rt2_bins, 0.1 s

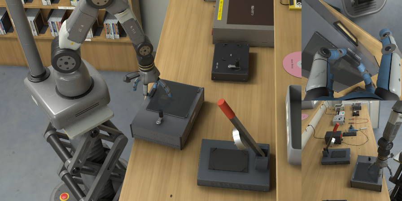R 273 -135 91, 4 -6 -100, 84 54 0, 37, tips 0 -24 121, 76 0 121, 0 26 122, -76 0 121. Camera -391 -1260 1364, 35 61 -71, 82 -57 -9

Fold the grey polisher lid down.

0 128 128 128 128 128 128 210 128 128 128 128 128 128 128 128 128 128 128 128
